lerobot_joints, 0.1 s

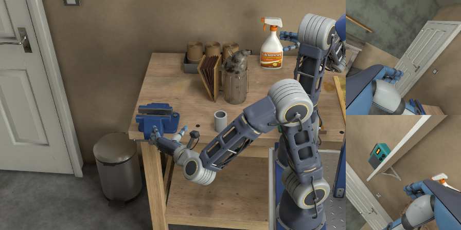R joints 92 3 -28 140 95 92 -57, 262 -466 1264, 100 8 0, 8 -99 8, 81, tips 13 -10 103, 18 89 104, 3 90 105, -11 90 102. L joints 27 8 8 128 100 71 -47, 631 63 1259, 4 -100 -9, -100 -5 5, 81, tips 13 10 103, 18 -89 104, 3 -89 105, -11 -90 102. Torso joints 578. Camera 385 1241 2328, 15 -75 -64, -99 -14 -6
{"right_j1.pos": 91.7, "right_j2.pos": 3.4, "right_j3.pos": -28.2, "right_j4.pos": 140.1, "right_j5.pos": 94.6, "right_j6.pos": 92.3, "right_j7.pos": -56.6, "right_grip.pos": 100, "right_thumb_x.pos": 12.5, "right_thumb_y.pos": -10.3, "right_thumb_z.pos": 103.3, "right_index_x.pos": 17.8, "right_index_y.pos": 89.0, "right_index_z.pos": 104.3, "right_middle_x.pos": 3.3, "right_middle_y.pos": 89.6, "right_middle_z.pos": 105.3, "right_ring_x.pos": -10.6, "right_ring_y.pos": 89.9, "right_ring_z.pos": 102.2, "left_j1.pos": 26.6, "left_j2.pos": 7.5, "left_j3.pos": 7.7, "left_j4.pos": 127.7, "left_j5.pos": 100.0, "left_j6.pos": 70.7, "left_j7.pos": -46.8, "left_grip.pos": 100, "left_thumb_x.pos": 12.7, "left_thumb_y.pos": 10.2, "left_thumb_z.pos": 103.3, "left_index_x.pos": 17.8, "left_index_y.pos": -89.0, "left_index_z.pos": 104.3, "left_middle_x.pos": 3.3, "left_middle_y.pos": -89.5, "left_middle_z.pos": 105.3, "left_ring_x.pos": -10.6, "left_ring_y.pos": -90.1, "left_ring_z.pos": 102.1, "t1.pos": 577.6}

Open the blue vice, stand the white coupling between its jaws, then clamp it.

{"right_j1.pos": 91.7, "right_j2.pos": 3.4, "right_j3.pos": -28.2, "right_j4.pos": 140.1, "right_j5.pos": 94.6, "right_j6.pos": 92.3, "right_j7.pos": -56.5, "right_grip.pos": 100, "right_thumb_x.pos": 12.5, "right_thumb_y.pos": -10.3, "right_thumb_z.pos": 103.3, "right_index_x.pos": 17.8, "right_index_y.pos": 89.0, "right_index_z.pos": 104.3, "right_middle_x.pos": 3.3, "right_middle_y.pos": 89.6, "right_middle_z.pos": 105.3, "right_ring_x.pos": -10.6, "right_ring_y.pos": 89.9, "right_ring_z.pos": 102.2, "left_j1.pos": 26.6, "left_j2.pos": 7.5, "left_j3.pos": 7.7, "left_j4.pos": 127.7, "left_j5.pos": 100.0, "left_j6.pos": 70.7, "left_j7.pos": -46.8, "left_grip.pos": 88, "left_thumb_x.pos": 53.2, "left_thumb_y.pos": -25.0, "left_thumb_z.pos": 98.4, "left_index_x.pos": 19.8, "left_index_y.pos": -103.7, "left_index_z.pos": 96.7, "left_middle_x.pos": 3.3, "left_middle_y.pos": -103.1, "left_middle_z.pos": 102.8, "left_ring_x.pos": -11.1, "left_ring_y.pos": -97.1, "left_ring_z.pos": 99.6, "t1.pos": 577.6}
